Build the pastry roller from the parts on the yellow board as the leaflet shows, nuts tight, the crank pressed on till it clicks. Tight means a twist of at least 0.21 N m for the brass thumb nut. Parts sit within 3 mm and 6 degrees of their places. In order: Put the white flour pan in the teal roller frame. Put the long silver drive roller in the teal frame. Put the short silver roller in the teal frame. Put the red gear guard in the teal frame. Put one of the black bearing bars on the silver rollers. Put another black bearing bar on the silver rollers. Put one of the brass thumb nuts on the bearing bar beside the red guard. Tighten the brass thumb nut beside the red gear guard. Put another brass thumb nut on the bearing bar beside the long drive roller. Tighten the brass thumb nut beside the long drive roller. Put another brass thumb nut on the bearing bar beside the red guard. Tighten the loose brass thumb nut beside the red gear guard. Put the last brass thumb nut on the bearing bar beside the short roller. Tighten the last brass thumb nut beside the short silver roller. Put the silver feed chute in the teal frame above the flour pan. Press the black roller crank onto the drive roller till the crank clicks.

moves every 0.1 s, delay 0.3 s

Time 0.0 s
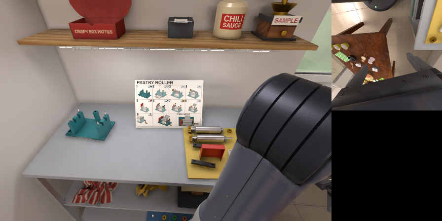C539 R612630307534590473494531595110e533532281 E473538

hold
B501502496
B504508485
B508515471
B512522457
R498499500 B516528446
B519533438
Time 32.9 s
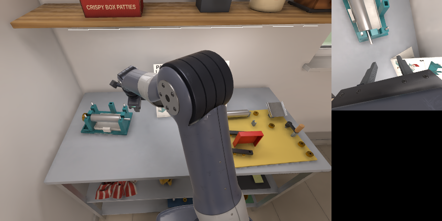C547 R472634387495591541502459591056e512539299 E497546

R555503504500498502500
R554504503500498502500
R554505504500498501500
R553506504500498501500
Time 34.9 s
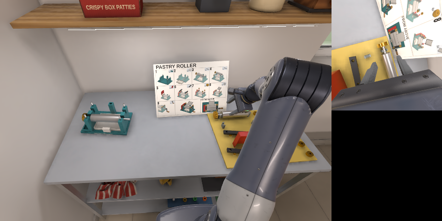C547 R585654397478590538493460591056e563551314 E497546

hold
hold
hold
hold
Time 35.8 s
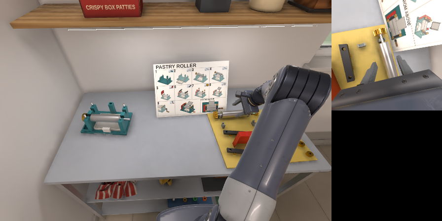C547 R592659399478590538492460591056e569557318 E497546

R498506503500500501500
R495515507
R493523509
R493524510
R494520509
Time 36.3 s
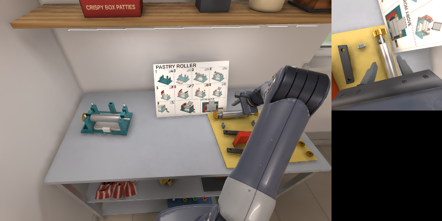C547 R592661400477590538492460591056e570558318 E497546

R496514505
R498507502
hold
hold
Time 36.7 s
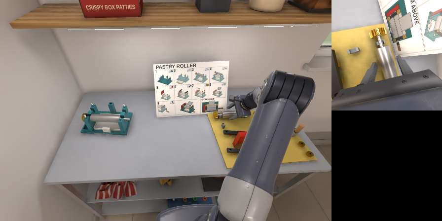C547 R589671404477590538492460591056e570566325 E497546

R500499499500499500460
R500499499500499500460
R500500499501500500460
R500500499501500500460
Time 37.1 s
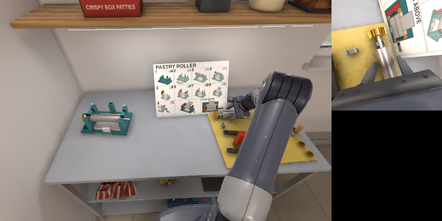C547 R589672405477590538492460591055e570566325 E497546

R500499499500500500490
R500499500500500500490
R500499500500500500490
hold
hold
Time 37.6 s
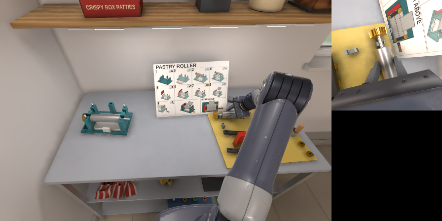C547 R589672405477590538492459591039e570566325 E497546

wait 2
R499491499
R499482498
R499471496
R498464491
R496470488
R495483486
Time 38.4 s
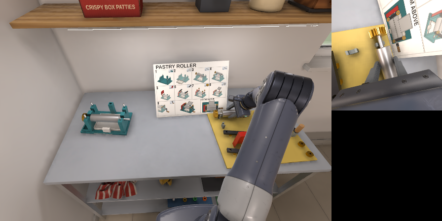C547 R588668404477590538492460591039e569563322 E497546

R497492491
hold
hold
hold
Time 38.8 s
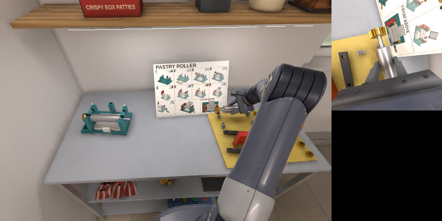C547 R587658400477590538492459591039e567556317 E497546

B500503500
B500510500
B501521499
B501532499
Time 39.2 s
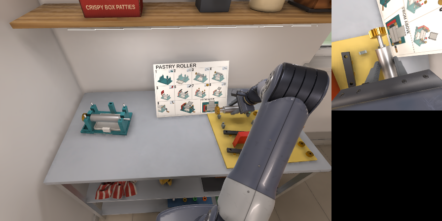C547 R587658400476590538492459591039e566556317 E497546

B501542500
B501550500
B501557500
B501562500
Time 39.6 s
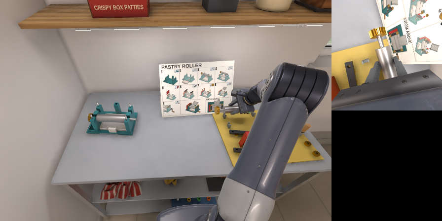C547 R586658400476590538492459591039e566556317 E497546

B501564499
B502566499
B502565500
B501561500
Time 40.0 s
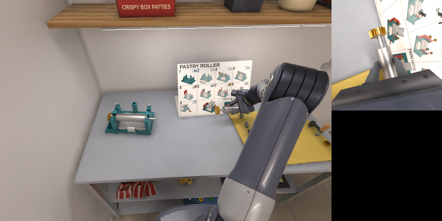C547 R587658400476590538492459591039e567556317 E497546

R501498498 B501557499
B501549499
B501540500
B501531500
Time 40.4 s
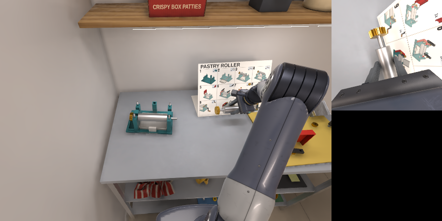C547 R587658400477590538492459591039e567556317 E497546

B501520500
B500510500
hold
hold
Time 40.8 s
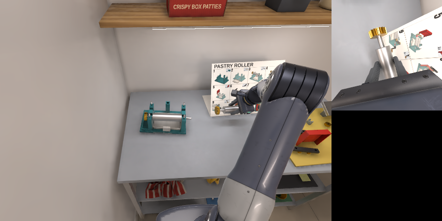C547 R587658400477590538492459591039e567556317 E497546

hold
hold
R497489498499500499500
R493480496497501499500
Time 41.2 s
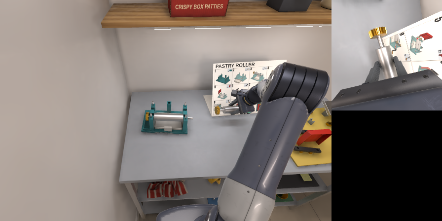C547 R587658400476590538492459591039e567556317 E497546

R485469492494501499500
R476464487491501499500
R467465482490501499500
R460472479489502499500
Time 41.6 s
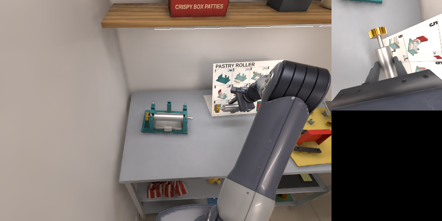C547 R583651398477592533493465593039e563552315 E497546

R454479480488502499500
R451485482487502499500
R448490485487502499500
R448493489487501500500
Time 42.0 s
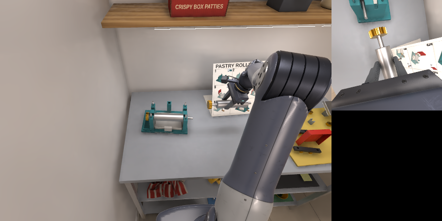C547 R567639391480596518495481598039e553544309 E497546

R447495492487501500500
R447497495487502500500
R446498498487502500500
R447499501487502500500
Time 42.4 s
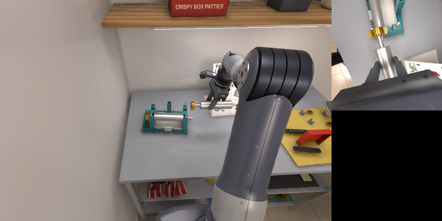C547 R544636386481598499498501600039e543543310 E497546

R447501504487502500500
R448502508487502500500
R450504512488502500500
R452506516488502501500
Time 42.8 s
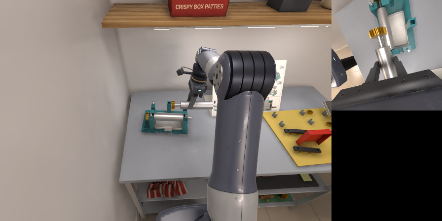C547 R524636386481597482501518598039e536547316 E497546

R458511520488502501500
R467515521489502501500
R480517515492501501500
R492516508495501501500
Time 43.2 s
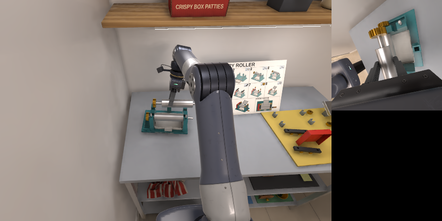C547 R500640394480591463505539592039e524567334 E497546

R499508502
R501501500
hold
hold
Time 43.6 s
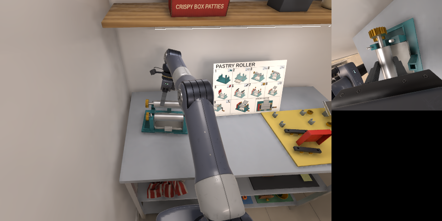C547 R494647398478587455505547588039e521583342 E497546

R501498499499500499500
hold
R501499499
R503501499
R503505499
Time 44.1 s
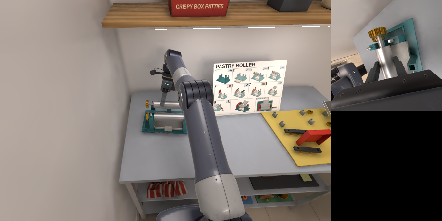C547 R494647399479587455506547588039e521584342 E497546

R502507499499500500500
R501507499
R501508499498500500500
R501509499
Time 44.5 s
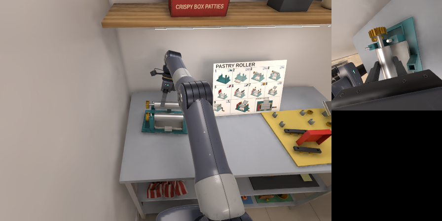C547 R495649399479586455506548588039e521585343 E497546

R501510499498500500500
R501509498498500500500
R501508499498500500500
R501507499498500500500
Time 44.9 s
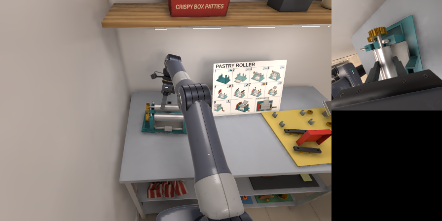C547 R495654399478585453506550587039e521589344 E497546

R501506499498500500500
R501503499
hold
hold
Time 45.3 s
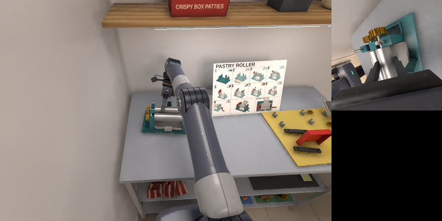C547 R495658399478584450505552585039e521594346 E497546

hold
hold
R502497499
hold
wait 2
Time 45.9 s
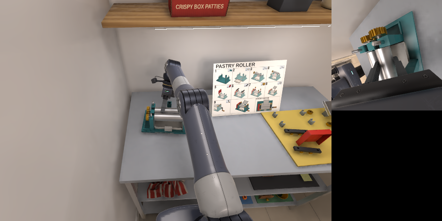C547 R495659399478583449505553585039e521594346 E497546

R501499499500500500510
R501499499500500500506
hold
hold
R501498500502500500500
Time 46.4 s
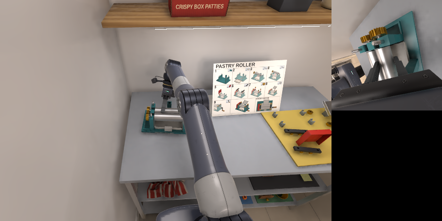C547 R495659399478583449505553585049e521594346 E497546

R502494502505500500500
R503490503507500499500
R504487504508500499500
R506481503507499499500
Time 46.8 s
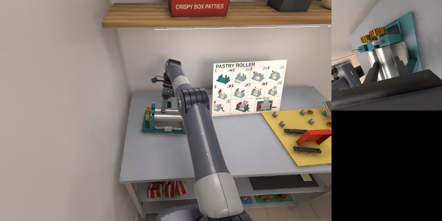C547 R495658399478585452505550587045e521591345 E497546

R512471500505499497500
R522466497503499496503
R535467493502499496500
R545472490502498495500
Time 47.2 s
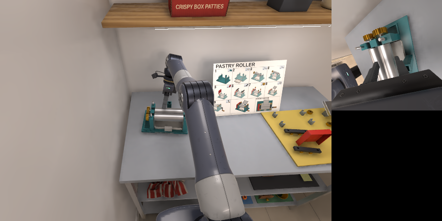C547 R497652401480589460505542591045e522584343 E497546

R549478489503498495500
R551485488503498495500
R553489487503498494500
R554491487503498494500
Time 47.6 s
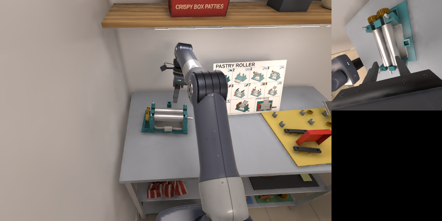C547 R516637398488593464506537593048e529568335 E497546

R554493487503498495500
R554495487503498495500
R554497486503498494500
R554499486503498494500
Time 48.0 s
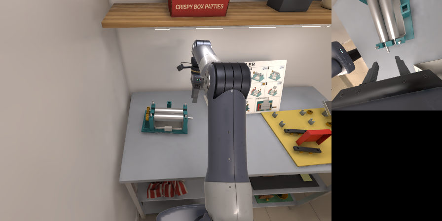C547 R539634392496595468506532594048e538559328 E497546

R554499487503498494500
R554500487503498494500
R554501486503498494500
R553501486503498494500
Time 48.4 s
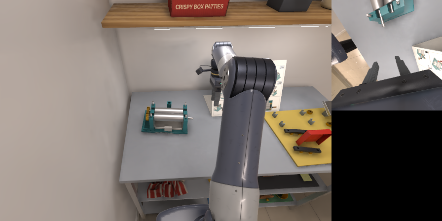C547 R563633386505596472506527596048e546554323 E497546

R553502487504498494500
R554503487504497494500
R553503486504497495500
R553504486504498495500
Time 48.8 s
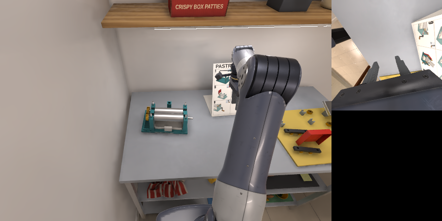C547 R586634381514596477505522597048e553551318 E497546

R553505486503498494500
R553506487503498494500
R552505487504498495500
R553505487504498495500
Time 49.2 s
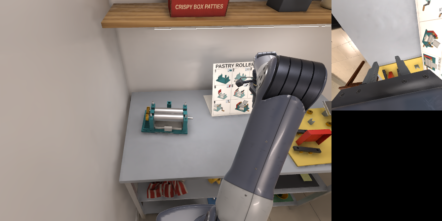C547 R610637375522596483503517599048e561550314 E497546

R552506487504498494500
R552507487504499494500
R552507487504499495500
R552508487504498495500
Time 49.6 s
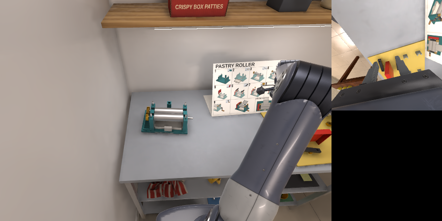C547 R633639369529595489501511599048e570553311 E497546

R552509487503498495500
R550508487503498495500
R548509488504498495500
R542508490504498496500
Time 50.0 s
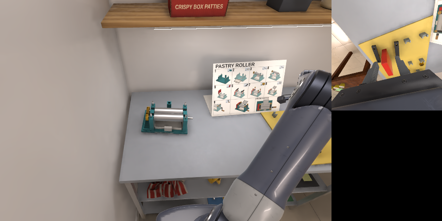C547 R656643364536593495499506600048e581558309 E497546

R530507493503499497500
R517504496502499497500
R506502498
hold
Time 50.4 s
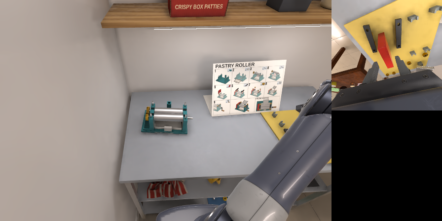C547 R674647359541591500497501600048e590564308 E497546

hold
hold
hold
hold
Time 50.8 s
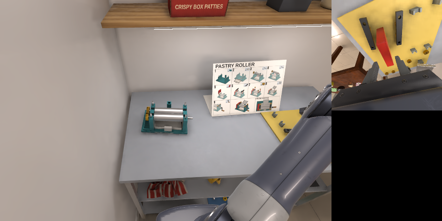C547 R676648359542591501496501600048e590565307 E497546

R498499500
R497499500
hold
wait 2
R502506500
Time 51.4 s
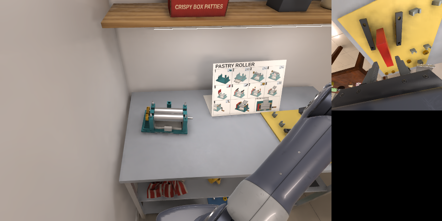C547 R675648359542591501496501600048e590564307 E497546

R505512500
R506514500
R505511500
R503507500
hold
